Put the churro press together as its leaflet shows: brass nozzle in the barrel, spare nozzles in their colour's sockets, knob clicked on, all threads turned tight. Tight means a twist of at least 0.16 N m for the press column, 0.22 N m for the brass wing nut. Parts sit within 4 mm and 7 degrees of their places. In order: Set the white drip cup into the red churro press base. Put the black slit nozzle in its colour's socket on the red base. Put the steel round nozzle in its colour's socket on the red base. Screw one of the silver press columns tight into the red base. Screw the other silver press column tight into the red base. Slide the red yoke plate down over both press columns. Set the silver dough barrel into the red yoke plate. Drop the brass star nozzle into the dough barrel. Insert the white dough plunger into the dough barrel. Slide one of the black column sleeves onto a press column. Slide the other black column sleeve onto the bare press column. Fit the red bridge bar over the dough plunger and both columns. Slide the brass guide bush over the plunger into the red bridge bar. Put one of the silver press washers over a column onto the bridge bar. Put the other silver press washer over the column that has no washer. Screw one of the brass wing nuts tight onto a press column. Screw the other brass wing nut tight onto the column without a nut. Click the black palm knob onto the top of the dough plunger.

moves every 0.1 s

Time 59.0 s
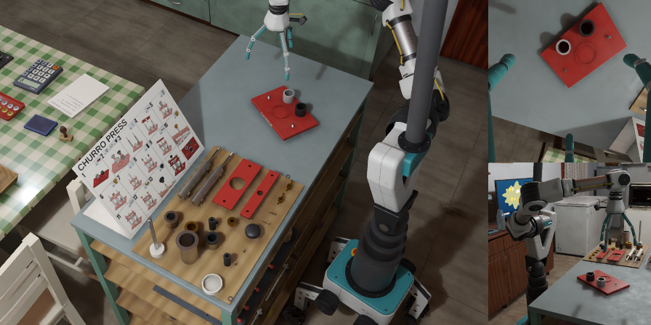C552 R529811604500600500438500421175t500404700i583548700m417548700e617753615

R500499498
R501497498
R501492498e500500502
R501485498e500497502
R501478498501500501500e500491500
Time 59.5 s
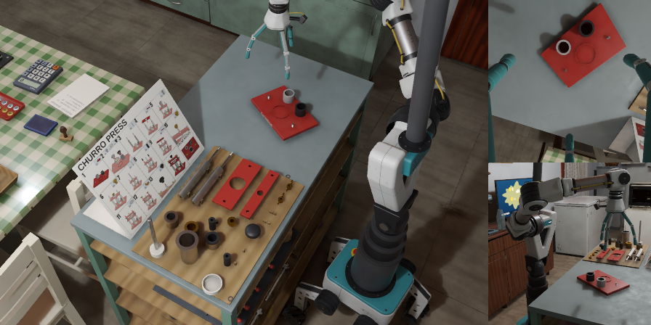C552 R529810604500600500438500421175t500404700i583548700m417548700e617753615

R501473497e499487499
R501468498e499482497
R501465498e498479496
R501467498e498478496
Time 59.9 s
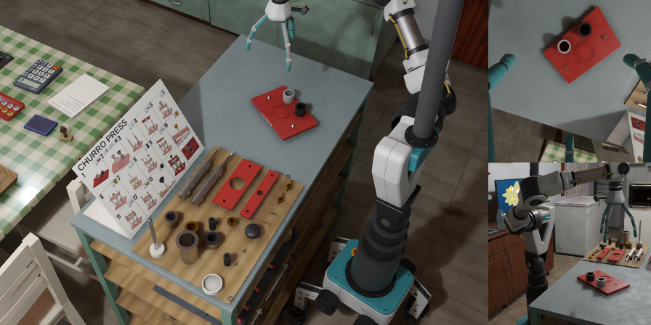C552 R529800604499600500438500421175t500404700i583548700m417548700e617747614

R500468498e498478496
R499470498e498478496
R499472499e499478497
R500472498e499477497
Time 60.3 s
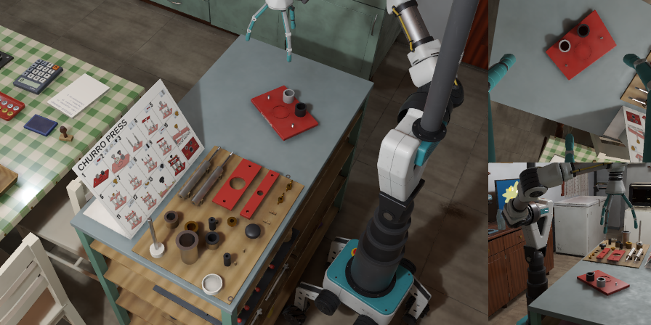C552 R529790604499600500438500421175t500404700i583548700m417548700e616739612

R500472499e499477497
R500472499e499478498
R500473499e499478498
R500473498e499479499
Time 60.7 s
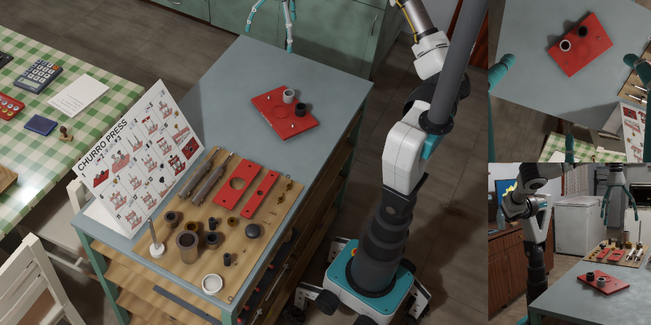C552 R529781604499600500438500421175t500404700i583548700m417548700e616731611

R500473498500500500500e498478499
R500473498e498478499
R500474499e498478499
R500474499e498479500
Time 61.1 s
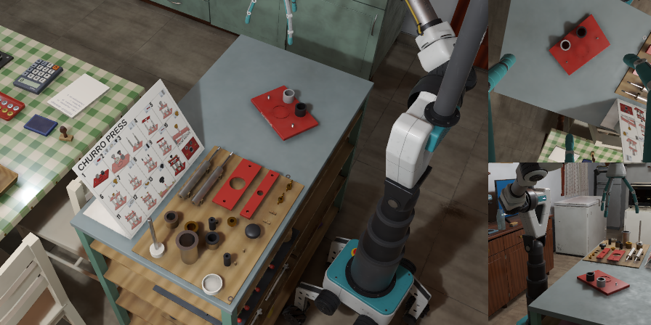C552 R529773604500600500438500421175t500404700i583548700m417548700e615724611

R500474498e498479500
R500473498500500500500e498479500
R500474498e498480500
R500476498e498482501
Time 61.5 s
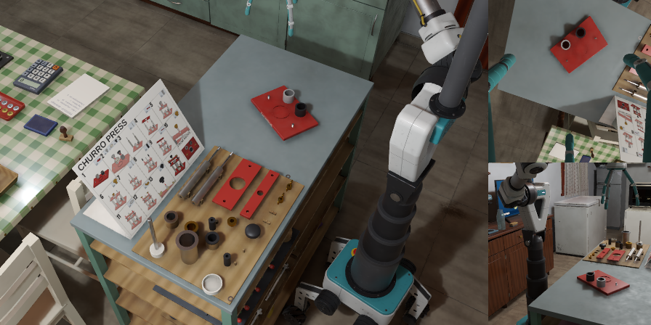C552 R529764604500600500438500421175t500404700i583548700m417548700e615716610

R500477499e498483502
R500478499e498483503
R500481498e499485504
R500488498e499492504
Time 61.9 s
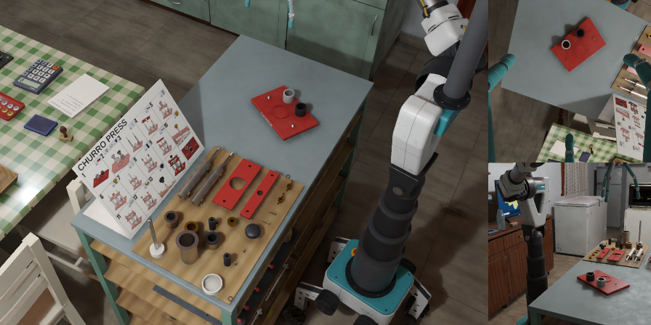C552 R529758604500600500438500421175t500404700i583548700m417548700e615710611

hold
hold
hold
hold
hold
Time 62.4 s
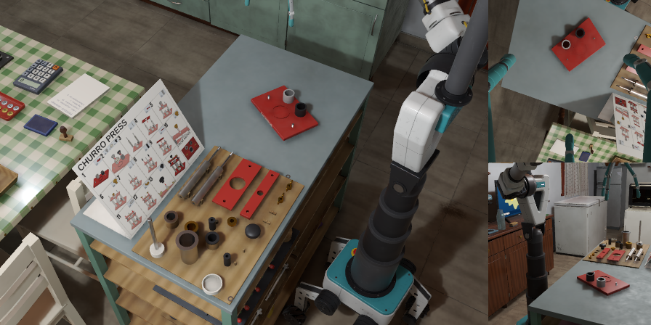C552 R529757604500600500438500421175t500404700i583548700m417548700e614710611

B499506501
B497516504
B494528507
R496497491 B492539510
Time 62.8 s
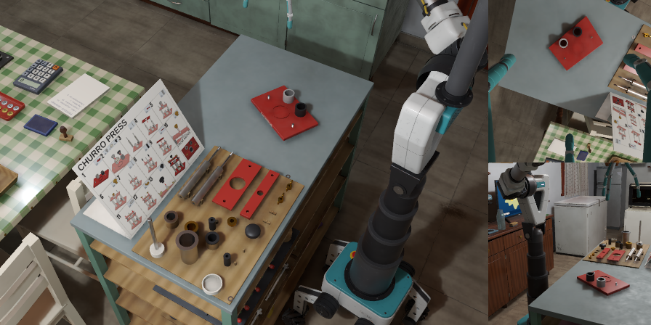C552 R527757600499600499439499421175t500404700i583548700m417548700e610709606

R496497490501500499500 B490549512
B489556514
B487561515
B486564516
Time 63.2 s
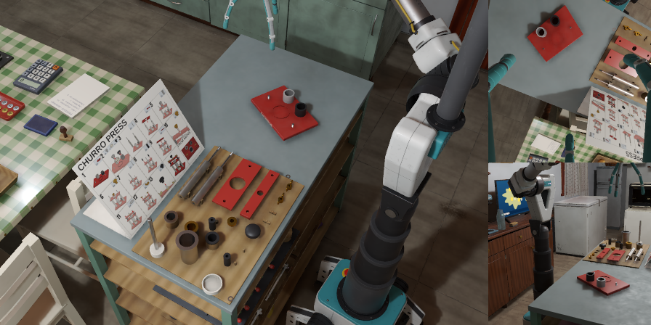C552 R511756573500600500442500418175t500404700i583548700m417548700e594709583

B486566517
B486566517
B487564516
B487559515
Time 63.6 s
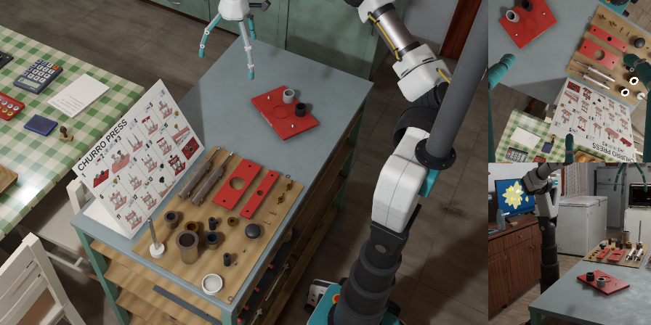C552 R495756542500600500446500416175t500404700i583548700m417548700e578709557

B489553513
B490545512
B493536509
B495525507
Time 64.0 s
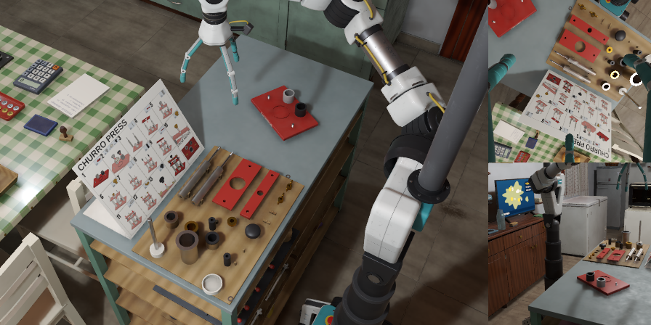C552 R484756519500600501449501414175t500404700i583548700m417548700e569710538

B497514503
hold
hold
hold
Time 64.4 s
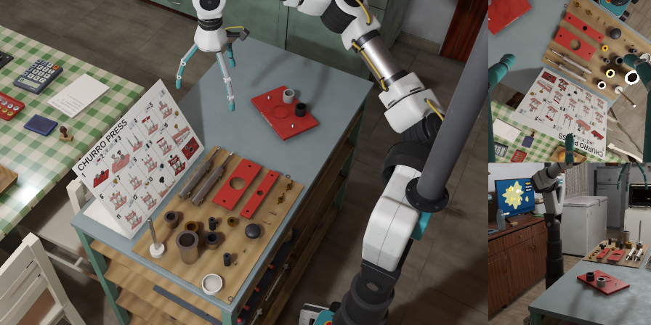C552 R483756515500600500450500414175t500404700i583548700m417548700e567710535

hold
hold
hold
hold
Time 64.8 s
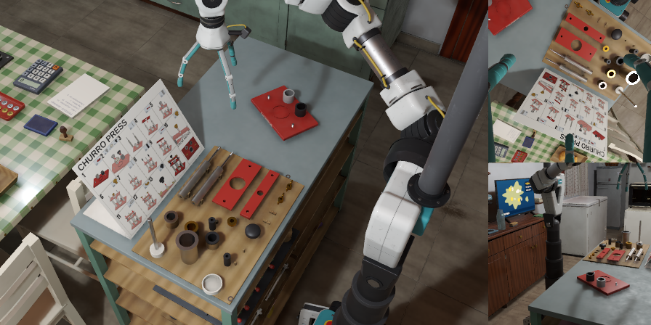C552 R483757516500600500450500414175t500404700i583548700m417548700e566709535

hold
hold
hold
R501497493500497500500t500503500i498499500m502499500
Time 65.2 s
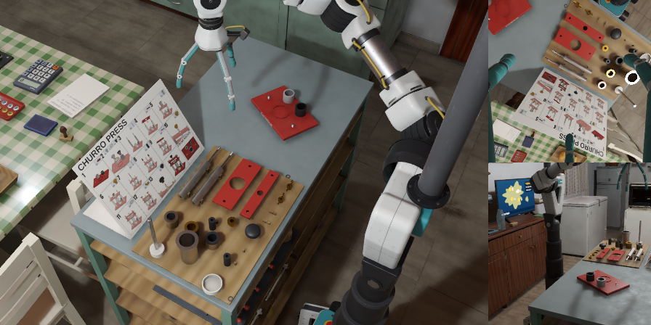C552 R483756516500600500450500414175t500404700i583548700m417548700e566709534

R500497485500494500500t500508500i493496500m507496500
R500508472500491500500t500512500i490494500m510494500
R499522462500491500500t500511500i490495500m510495500
R499537453500490500500t500511500i491495500m509495500
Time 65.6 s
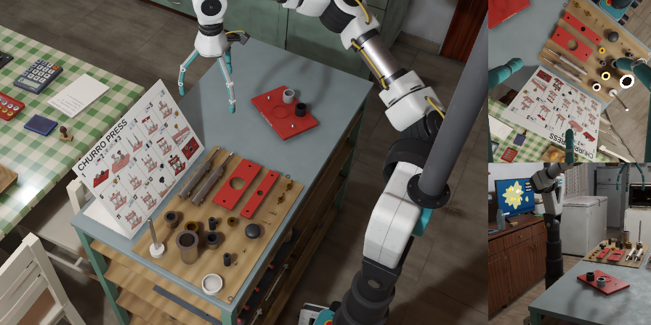C552 R483759509500600500457500410153t500417700i572542700m428542700e565710534

R499545449500489500500t500511500i491495500m509495500
R499549446500488500500t500511500i491494500m509494500
R499550446500488500500t500511500i491494500m509494500
R499550445500488500500t500511500i491494500m509494500
